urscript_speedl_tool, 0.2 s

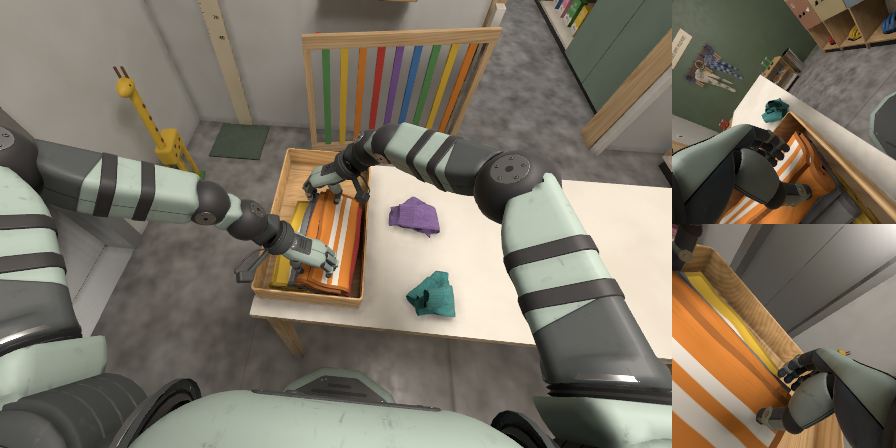R -29 600 443, 0 100 0, -98 0 17, 45, tips 13 10 105, 17 67 105, 4 69 105, -11 67 103. L -46 601 253, 7 100 1, -99 7 11, 46, tips 13 -10 105, 17 -69 105, 3 -68 105, -10 -67 103. Base. Head 5 58. Camera 685, 0 85 53, 100 0 0

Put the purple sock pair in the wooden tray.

speedl(in_tool([0.003, 0.005, -0.006, 0.00, 0.00, 0.00]), a=5) # right
rq_move(108) # right
set_thumb([-0.001, 0.006, 0.003]) # right
set_index([0.003, -0.006, -0.001]) # right
set_middle([0.001, -0.005, 0.002]) # right
set_ring([0.000, 0.012, -0.001]) # right
speedl(in_tool([0.001, 0.011, -0.010, 0.00, 0.00, 0.00]), a=5) # left
rq_move(108) # left
set_thumb([0.000, -0.005, 0.002]) # left
set_index([0.004, 0.005, -0.001]) # left
set_middle([0.000, 0.000, 0.000]) # left
set_ring([0.000, 0.000, 0.000]) # left
set_base([0.000, 0.000, 0.00])
set_head([0.00, 0.00])
